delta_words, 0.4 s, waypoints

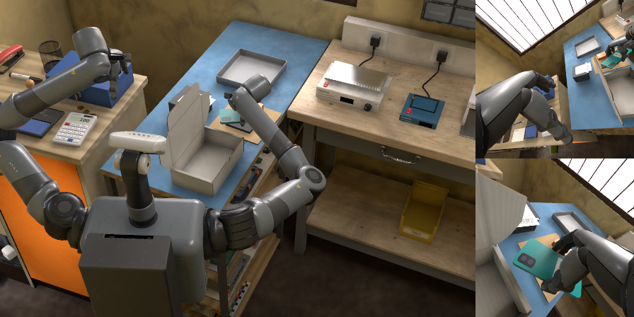R -11 1295 1560, -14 99 0, -5 -1 100, 65, tips 16 5 124, 27 86 125, 6 87 124, -16 87 121. L -358 1002 1355, 0 100 0, -6 0 -100, 96, tips 17 13 122, 29 -106 123, 6 -107 125, -18 -107 121. Base. Camera 2282, -1 69 72, 100 2 0

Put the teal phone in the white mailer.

R left 25 up 6 near 55 tipnear 1 ccw 26 close 15t501524498i499485499m500494499r500497500 L right 0 B500500500
